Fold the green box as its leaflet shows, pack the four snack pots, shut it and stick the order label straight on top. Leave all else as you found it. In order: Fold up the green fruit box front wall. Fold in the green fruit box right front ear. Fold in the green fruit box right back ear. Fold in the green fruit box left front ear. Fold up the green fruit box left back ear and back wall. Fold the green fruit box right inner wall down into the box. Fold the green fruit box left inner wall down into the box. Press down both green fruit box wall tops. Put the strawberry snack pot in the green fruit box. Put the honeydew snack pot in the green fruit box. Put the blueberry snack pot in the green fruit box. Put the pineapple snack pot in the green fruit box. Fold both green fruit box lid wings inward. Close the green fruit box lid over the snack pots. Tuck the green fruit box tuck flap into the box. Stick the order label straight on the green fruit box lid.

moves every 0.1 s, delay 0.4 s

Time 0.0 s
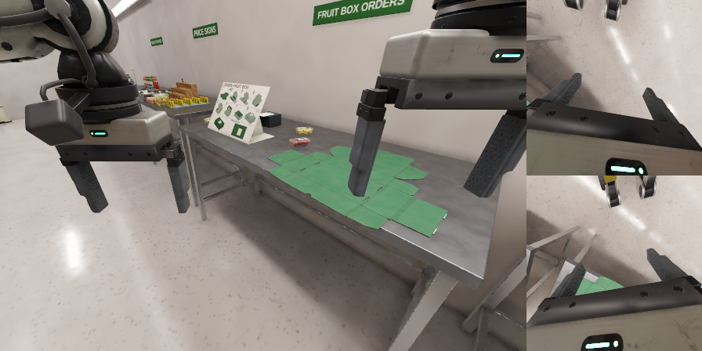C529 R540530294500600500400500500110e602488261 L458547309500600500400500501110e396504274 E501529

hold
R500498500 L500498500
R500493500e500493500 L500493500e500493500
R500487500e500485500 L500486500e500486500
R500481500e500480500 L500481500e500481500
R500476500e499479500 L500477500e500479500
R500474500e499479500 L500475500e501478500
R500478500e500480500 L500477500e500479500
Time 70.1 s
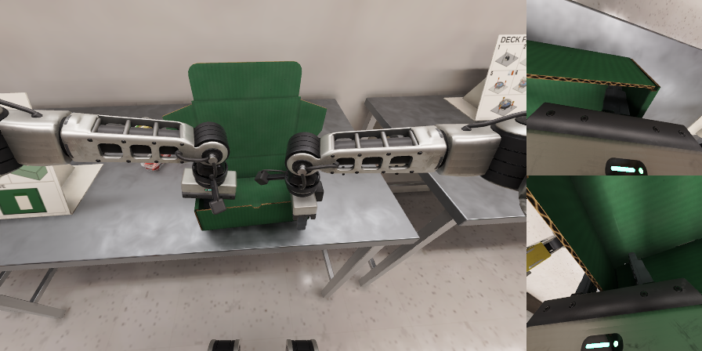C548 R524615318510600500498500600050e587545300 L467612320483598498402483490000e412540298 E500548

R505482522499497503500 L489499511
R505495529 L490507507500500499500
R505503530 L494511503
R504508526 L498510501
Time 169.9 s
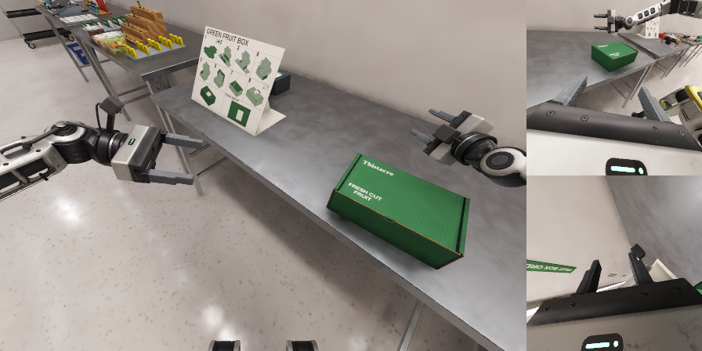C548 R608579370490520598458588478050e628532256 L468573325597524504504500400091e380553260 E500548

L501500500 B492500539
B494500530
R501501500 B496500521
B498500512
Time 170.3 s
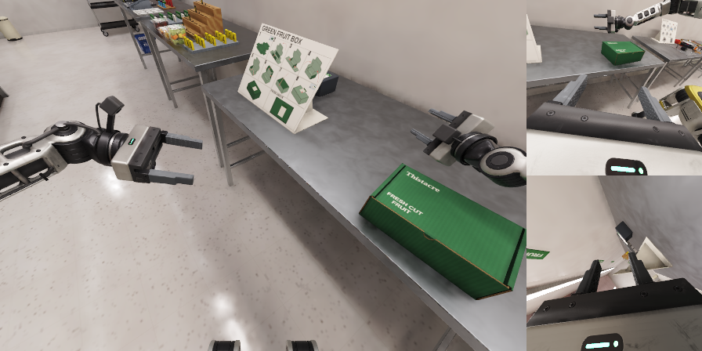C548 R608579370491520598458588478050e628532256 L468573325597524504504500400091e380553260 E500548

R502500499 L501500500 B501500504
B508500500
B517500499
L500501502 B528500500
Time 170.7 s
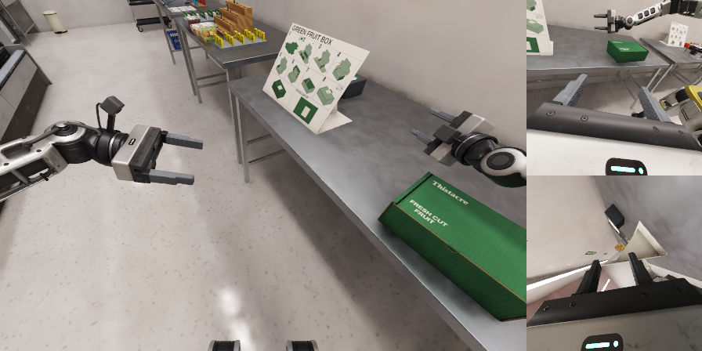C548 R608579370491520598458588478050e628532256 L468573325597524504504500400091e380553260 E500548

B538500500
B546500500
B553500500
B559500501
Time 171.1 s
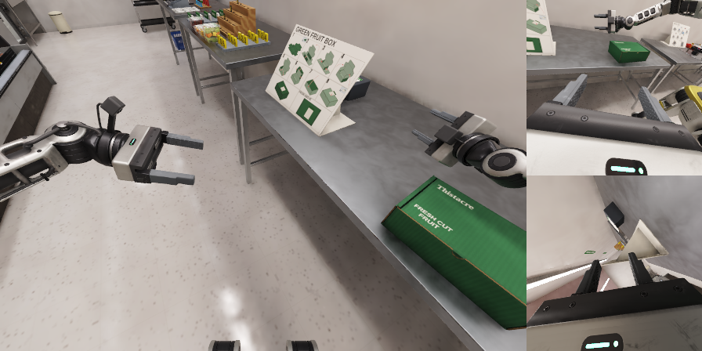C548 R608579369491520598458588478050e628532257 L468573325597524504504500400091e380553262 E500548

B563500501
B566500500
B567500500
B566500500
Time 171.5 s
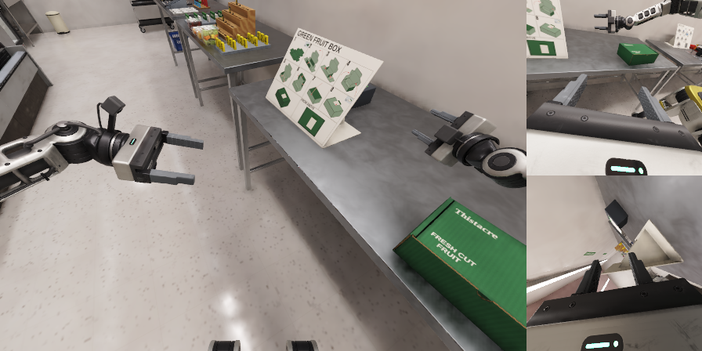C548 R608579369490520598458588478050e628532255 L469573325597524504504500400091e380553260 E500548

B563500500
B560500500
B554500500
B547500500
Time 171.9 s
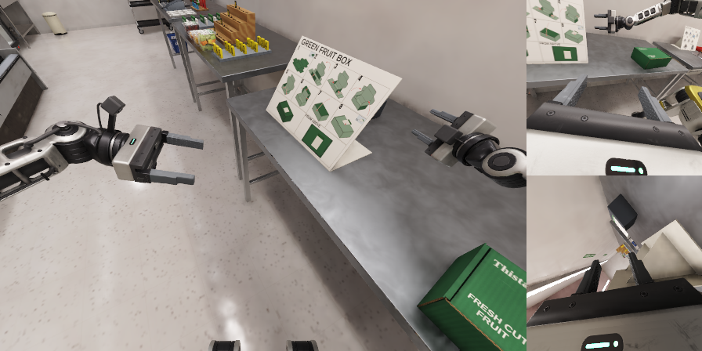C548 R608579369490520598458588478050e628532255 L469573325597524504504500400091e380553260 E500548

B539500500
B530500500
B521500500
B510500500
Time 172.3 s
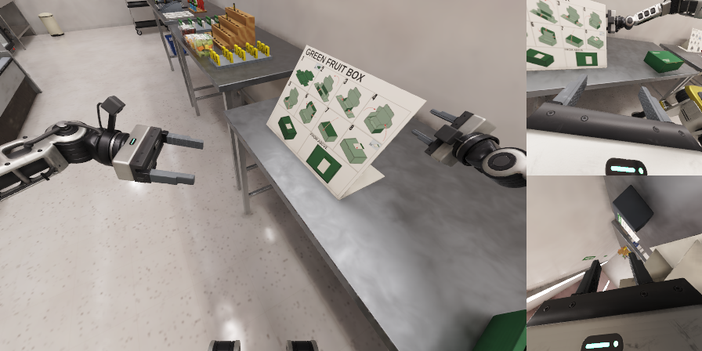C548 R608579369490520598458588478050e628532255 L469574325597524503504500400091e380553260 E500548

hold
hold
hold
hold
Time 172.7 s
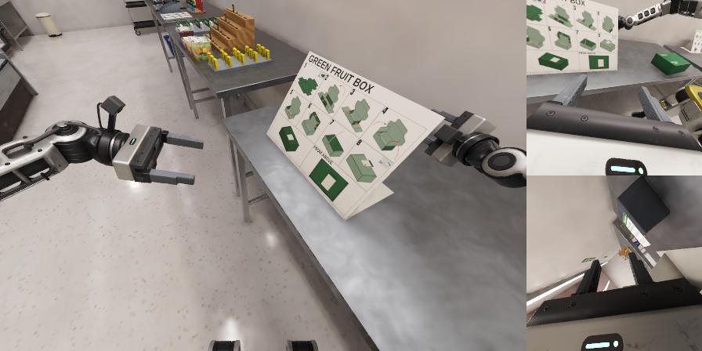C548 R608579369490520598458588478050e628532255 L469574325597524503504500400091e380553260 E500548

hold
hold
R498505503
R496511506
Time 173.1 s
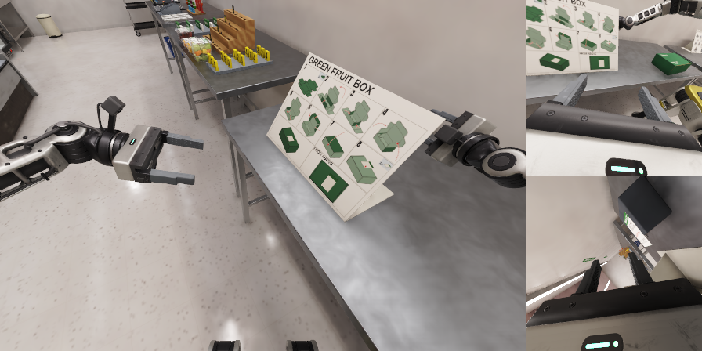C548 R608579369490520598458588478050e628532255 L469573325597524504504500400091e380553260 E500548

R493520510
R491527514500501500500e490513524
R489530517
R488529518
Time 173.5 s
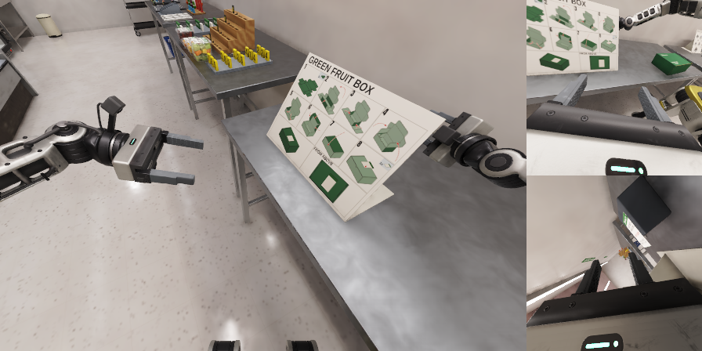C548 R608581370490520598458588478050e628532256 L469573325597524504504500400091e380553260 E500548

R486523518
R486516517
R489509514
R493505509
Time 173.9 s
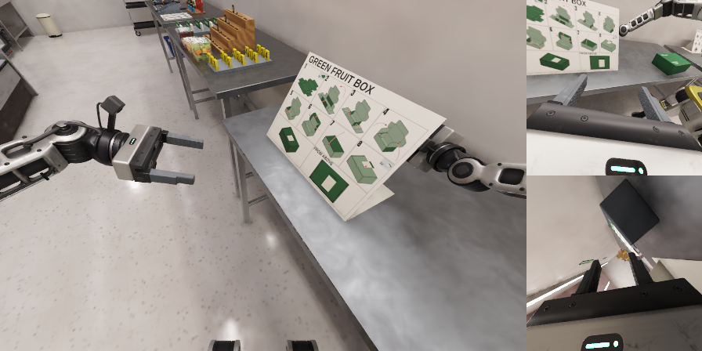C548 R603592377491520598458588478050e624537266 L469573325597524504504500400091e380553260 E500548

R497502504
hold
hold
hold
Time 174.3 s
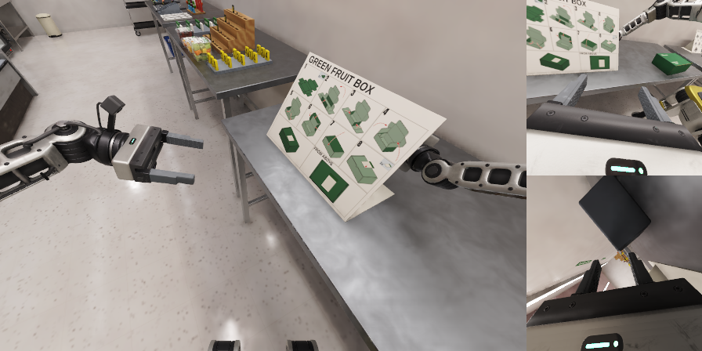C548 R598599383491520598458588478050e618542275 L469573325597524504504500400091e380553260 E500548

R500499500
R499499501
R498500503
R496500507
R494501511
R492500513
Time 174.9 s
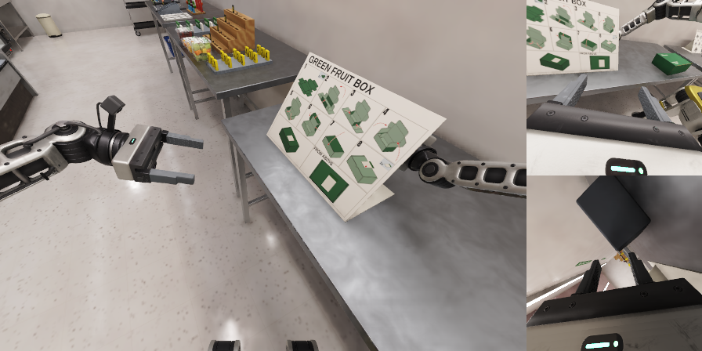C548 R598599384491520598458588478050e617542276 L469573325597524504504500400091e380553260 E500548

R490500514
R491501514
R492501514
R493500511
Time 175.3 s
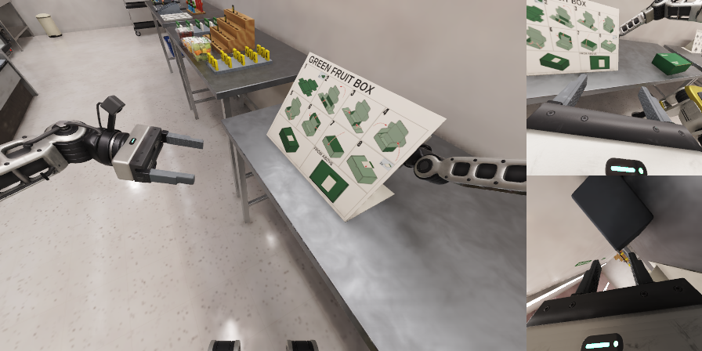C548 R595599388491520598458588478050e615543279 L469573325597524504504500400091e380553260 E500548

R494500508
R497500504
hold
hold
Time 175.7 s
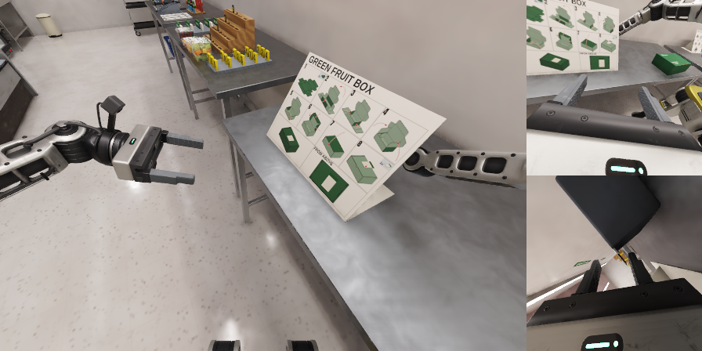C548 R591599394491520598458588478050e610544283 L469573325597524504504500400091e380553260 E500548

R501500500500501500460
R500500500500501500460
R499500500500500500460
R500500500500500500483
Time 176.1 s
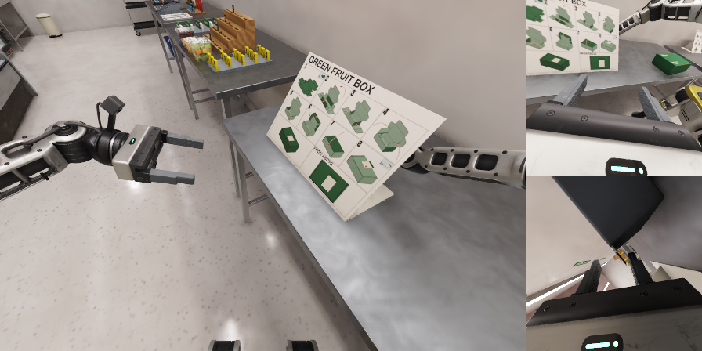C548 R590599395491520598458588478050e609545285 L469573325597524504504500400091e380553260 E500548

hold
hold
hold
hold
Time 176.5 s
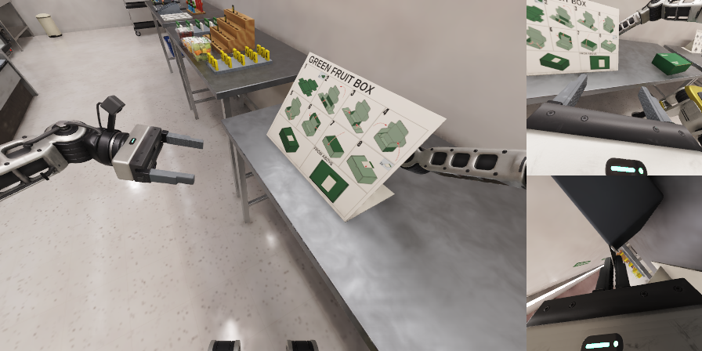C548 R590599395492520598458588478000e609545285 L469573325597524504504500400091e380553260 E500548

hold
hold
R502500500
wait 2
R502497500
R502492500
R502485500
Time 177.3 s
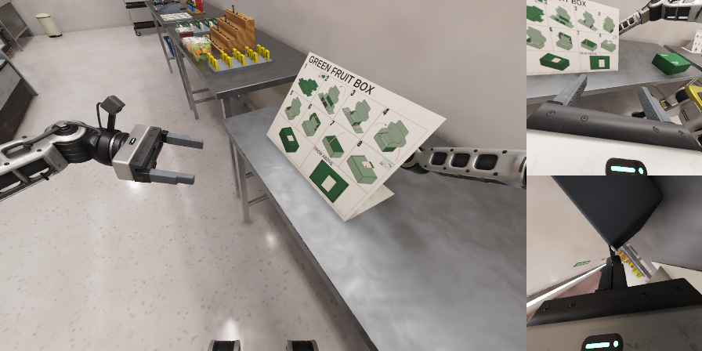C548 R590599395492520598458588478000e609545285 L469573325597524504504500400091e380553260 E500548

R502479500500500500500
R502473500
R505469500
R511469497e511479489
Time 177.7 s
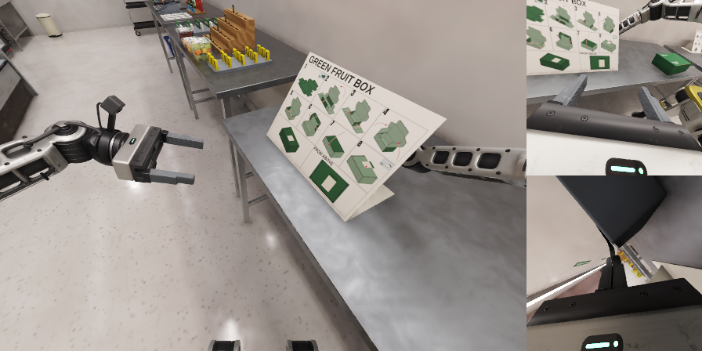C548 R590597395492520598458588478000e609544285 L469573325597524504504500400091e380553260 E500548

R516471492
R520478484
R522485477
R522490473
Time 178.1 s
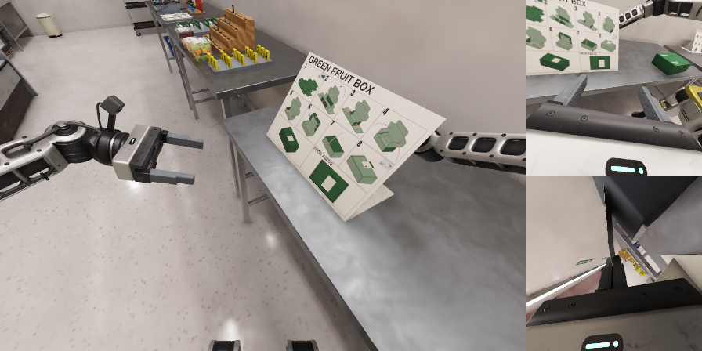C548 R592586395492520598458588478000e613537282 L469573325597524504504500400091e380553260 E500548

R520493472
R514496478
R509497486
R504499494
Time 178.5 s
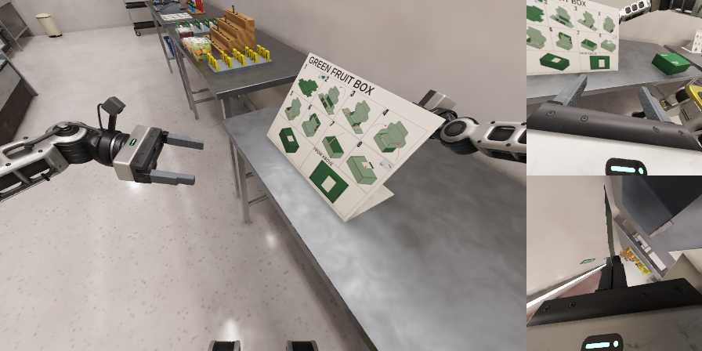C548 R601577389492520598458588478000e620532273 L469574325597524504504500400091e380554260 E500548

hold
R500500500
hold
R500500500
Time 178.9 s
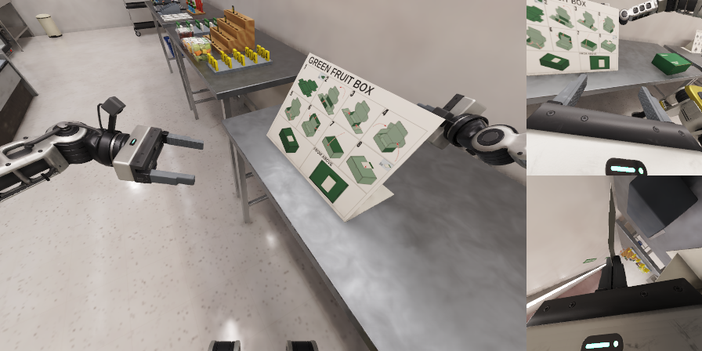C548 R607574379492520598458588478000e626531262 L469574325597524504504500400091e380554260 E500548

B498500495
B496500487
B494500477
R501500499 L501500500 B491500468
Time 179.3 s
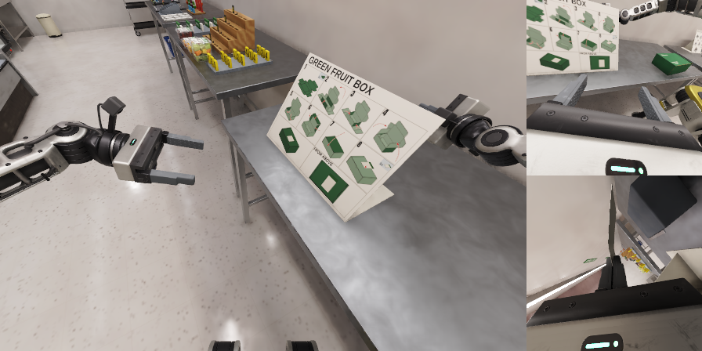C548 R608574379492520598458588478000e626531262 L469574325597524504504500400091e380554260 E500548

L501500500 B489500460
R501500499 B487501452
R501500499 B485501444
L500500500 B482501437
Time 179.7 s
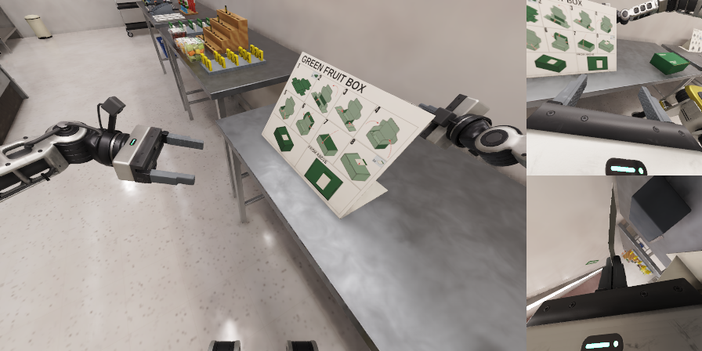C548 R608574379492520598458588478000e627531260 L469574325597524504504500400091e381554261 E500548

L501500500 B481501432
B480501428
R500500500 L500500500 B480502425
B479502422
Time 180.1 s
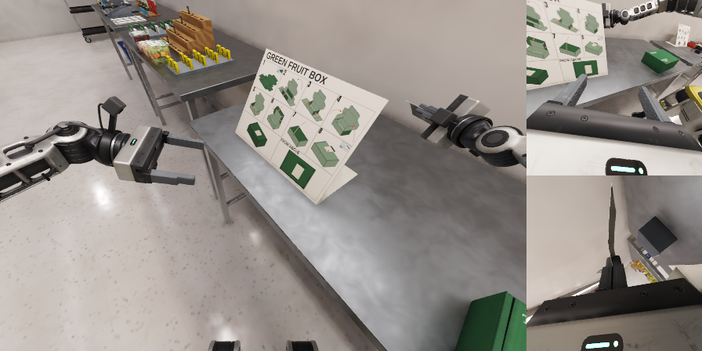C548 R608574378492520598458588478000e626531261 L469574325597524503504500400091e381554260 E500548

B478502420
B478501420
B478501421
B479502423
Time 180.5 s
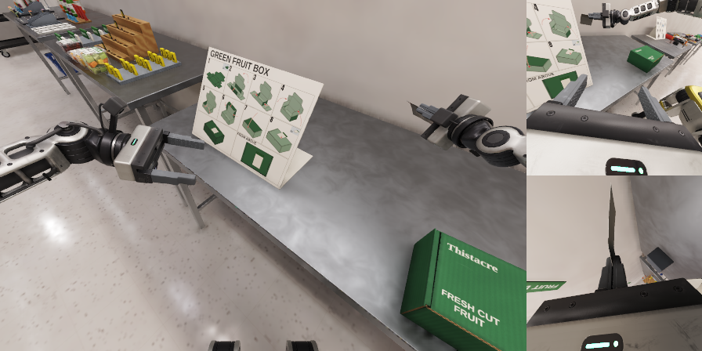C548 R608574378492520598458588478000e626531261 L469574325597524503504500400091e381554260 E500548

B480502426
B481501430
B482501435
B484501441
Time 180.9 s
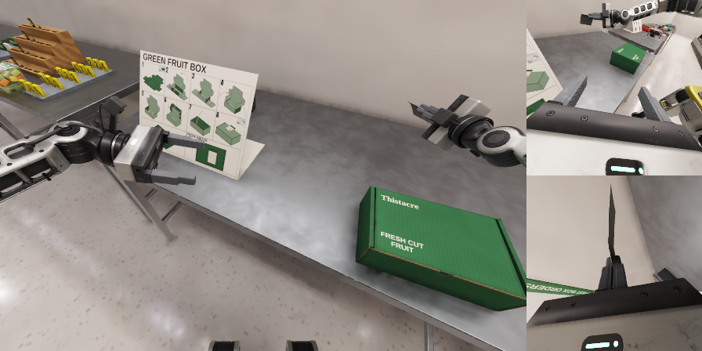C548 R608574378492520598458588478000e627531256 L469574325597524503504500400091e382554263 E500548

B486501449
R499500501 B488500456
R499500501 L499500500 B490500464
B493500473
